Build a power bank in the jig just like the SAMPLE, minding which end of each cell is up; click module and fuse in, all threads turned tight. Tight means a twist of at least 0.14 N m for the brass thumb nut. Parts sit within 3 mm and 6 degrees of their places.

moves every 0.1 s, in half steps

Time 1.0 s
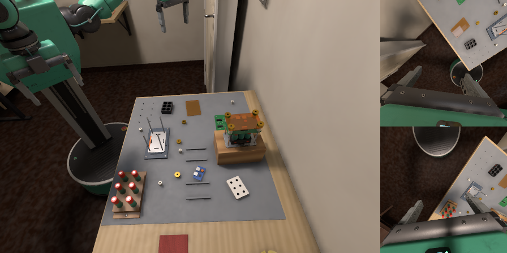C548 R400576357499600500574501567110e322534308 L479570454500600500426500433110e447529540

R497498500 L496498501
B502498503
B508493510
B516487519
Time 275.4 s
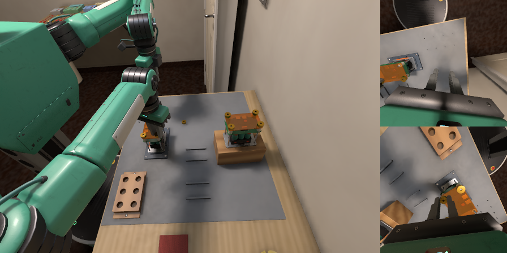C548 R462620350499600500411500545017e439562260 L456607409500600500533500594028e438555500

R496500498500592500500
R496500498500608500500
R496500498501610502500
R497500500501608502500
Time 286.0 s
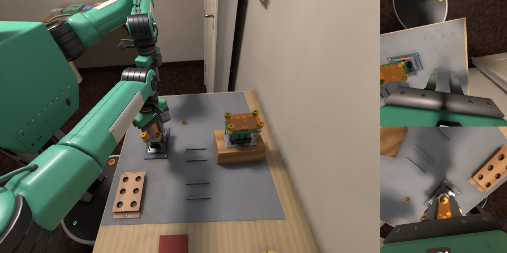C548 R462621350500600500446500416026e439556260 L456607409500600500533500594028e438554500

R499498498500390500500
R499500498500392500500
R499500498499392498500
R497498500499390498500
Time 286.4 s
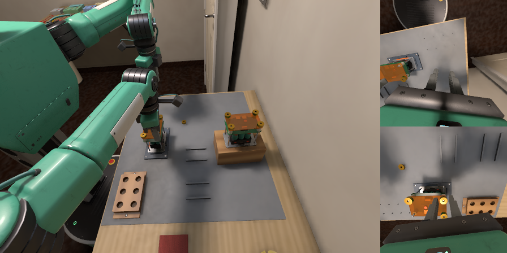C548 R462621350500600499526500403026e439558260 L456607409500600500533500594028e438554500

R497498500500390500500
R497498500500392500500
R497498497500392500500
R496498498500390500500
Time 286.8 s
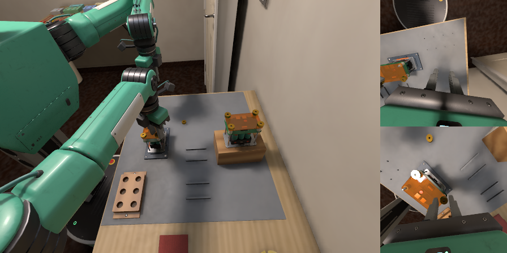C548 R462621350499600499589500454026e439559260 L456607409500600500533500594028e438554500

R499498498500390500500e500500500
R499498498500392500500
R497498500500392500500
R496500498500390500500
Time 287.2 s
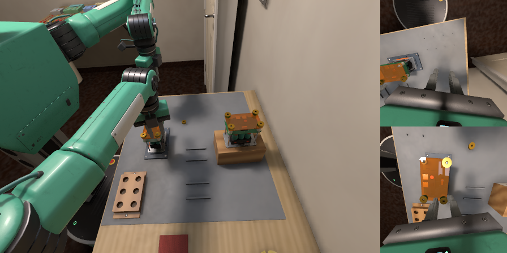C548 R462621350499600500594501535026e439559260 L456607409500600500533500594028e438555500

R497498497502390499500
R499498498502392499500
R497498500499392498500
R497498500499390498500
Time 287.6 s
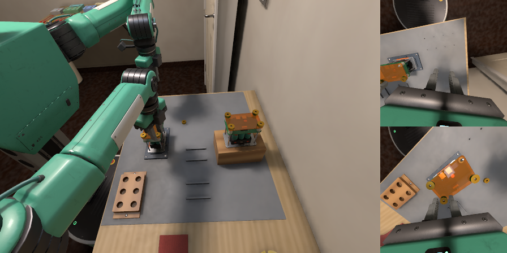C548 R462621350500600500537500593026e439561260 L456607409500600500533500594028e438554500

R497498500500390500500
R499498498500392500500
R499498498499392498500
R499500498499392498500
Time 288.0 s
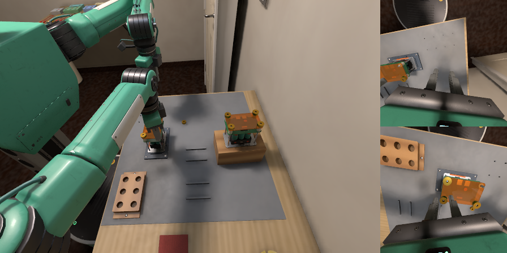C548 R462621350500600500456500590026e439561260 L456607409500600500533500594028e438554500

R497500500499390498500e500496500
R497498500500398500500
R496496498500436500500
hold
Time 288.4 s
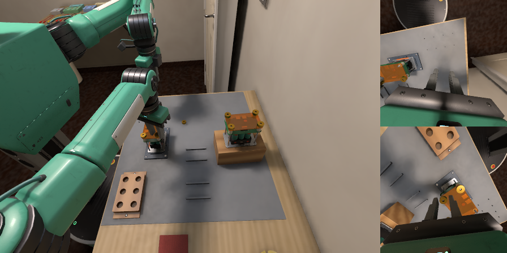C548 R462621350499600500409499542026e439561260 L456607409500600500533500594028e438555500

hold
R499500498500500500473
hold
hold
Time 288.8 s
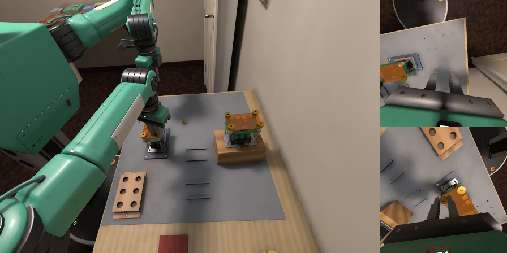C548 R462621350500600500409500540018e439561260 L456607409500600500533500594028e438555500

hold
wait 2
R497498500500546500500
R497498500500594500500
R497498500500608500500
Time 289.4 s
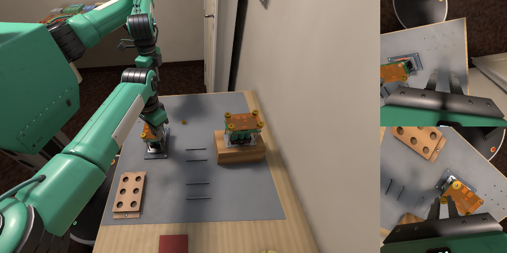C548 R462621350500600500428500569018e439561260 L456607409500600500533500594028e438555500

R497498500500608500500
R497498500500610500500
R497498500503610500500
R497498500503608500500
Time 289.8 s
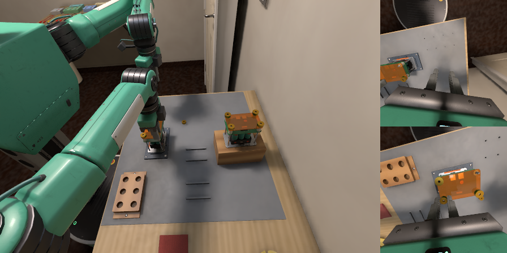C548 R462621350500600500513500599018e439561260 L456607409500600500533500594028e438555500

R497498500500608500500e501496502
R497498500500610500500
R497500500503610500500e499492498
R497500500503608500500
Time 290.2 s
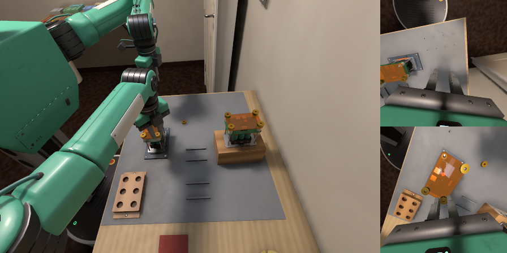C548 R462621350500600500582500557018e439559260 L456607409500600500533500594028e438554500

R497498500500608500500
R497498500500610500500
R497500500501610502500
R496498498501610502500
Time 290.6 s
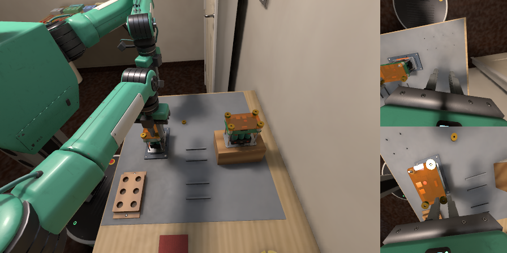C548 R462621350500600500597500478018e439559260 L456607409500600500533500594028e438554500

R497498500500608500500
R497498500500608500500
R497498500502610499500e500496500
R497498500503610500500
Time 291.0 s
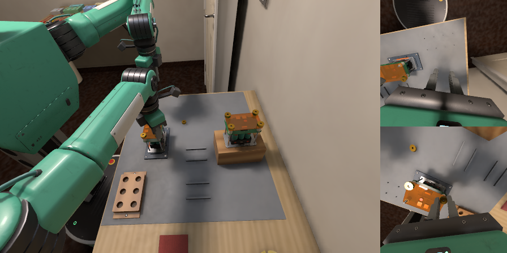C548 R462621350500600500549500413018e439558260 L456607409500600500533500594028e438554500

R497498500501606502500
R497498500500580500500
R497498500500486500500
hold
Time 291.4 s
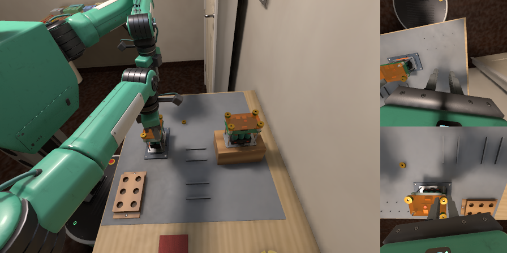C548 R463621350499600499526500403018e439558260 L456607409500600500533500594028e438554500

hold
hold
hold
R497498497500542500500
R497498497500586500500
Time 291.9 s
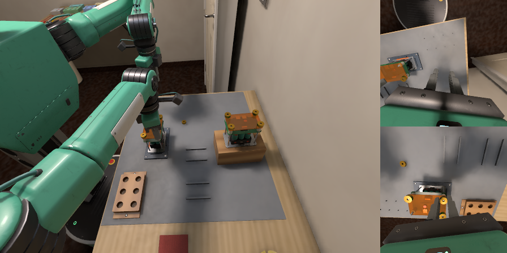C548 R462621350499600500515500401018e439558260 L456607409500600500533500594028e438554500

R499498498502600499500
R499498498502600499500
R499498498500600500500e501490504
R499498498501598502500
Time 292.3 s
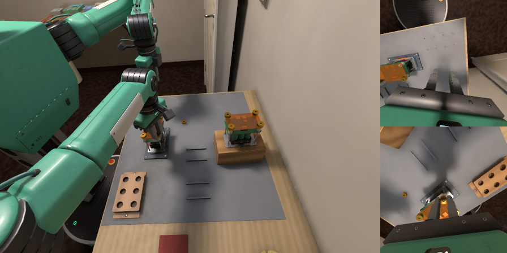C548 R462621350500600500443500418017e439557260 L456607409500600500533500594028e438554500

R497498500500586500500
R497498500500568500500
R497498500500548500500
R499498498500534500500
